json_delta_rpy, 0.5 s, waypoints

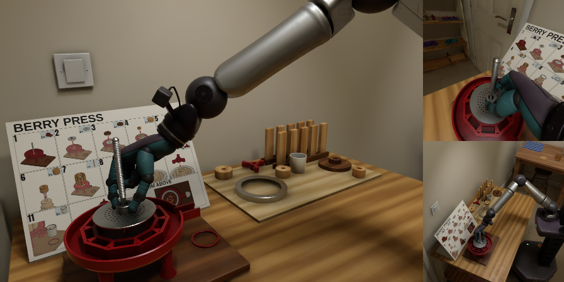R 621 277 150, -17 47 -87, 94 35 1, 11, tips 18 28 124, 16 64 125, 6 45 63, -10 43 56, -22 42 51. Base. Camera 187 526 402, 64 -71 -29, -75 -66 -3

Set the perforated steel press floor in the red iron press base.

{"arm": {"position": {"x": 0.5, "y": -0.3, "z": -18.6}, "rotation": {"roll": -0.1, "pitch": -0.1, "yaw": -0.1}, "grip": 0.00, "thumb": {"thumb_x": 2.4, "thumb_y": 19.0, "thumb_z": -6.0}, "index": {"index_x": 2.4, "index_y": -18.5, "index_z": -6.3}, "middle": {"middle_x": 0.0, "middle_y": 0.0, "middle_z": -0.1}, "ring": {"ring_x": -0.1, "ring_y": 0.3, "ring_z": -0.3}, "little": {"little_x": 0.4, "little_y": 0.0, "little_z": 0.1}}, "base": {"forward": -0.1, "left": -0.1, "turn_left": 0.0}}
